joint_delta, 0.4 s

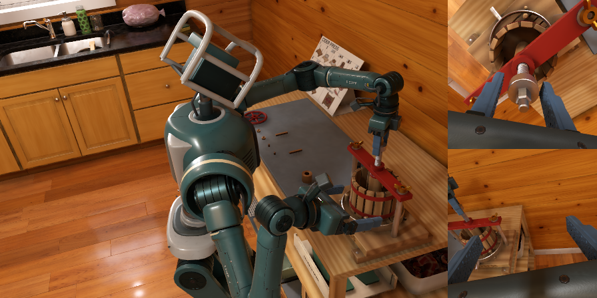R joints 15 44 50 142 -93 95 7, 353 -330 438, 87 39 -31, 41 -91 0, 110. L joints 100 12 -84 67 -84 101 -162, 533 43 321, 0 0 -100, 62 79 0, 48. Torso joints 418. Base. Camera 131 -982 1047, -6 83 -55, 99 0 -10

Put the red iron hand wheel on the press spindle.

L526491512475513528493471 B500500500
